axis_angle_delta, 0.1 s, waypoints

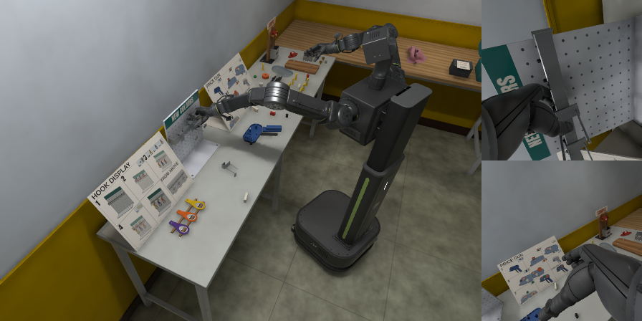R 431 -7 403, 28 79 -54, 93 -37 -7, 81, tips 13 -10 103, 18 89 104, 3 90 105, -11 90 102, -24 88 86. L 553 642 216, -8 86 -51, -99 -12 -4, 35, tips 13 -26 106, 16 -75 105, 3 -72 105, -7 -28 56, -17 -29 51. Base. Camera -505 1230 1154, 55 -45 -70, -64 -77 0

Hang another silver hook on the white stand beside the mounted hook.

right position: 0.1 0.0 0.0; rotation: 0.81 -0.59 -0.02 0.1
left position: -0.2 -3.4 1.6; rotation: 0.45 0.76 -0.47 0.9; gripper: 2.2; thumb: 0.1 -1.2 -0.3; index: 0.2 0.3 0.0; middle: 0.0 0.0 0.0; ring: 0.0 0.0 0.0; little: 0.1 0.0 0.0
base: 0.1 0.0 0.0
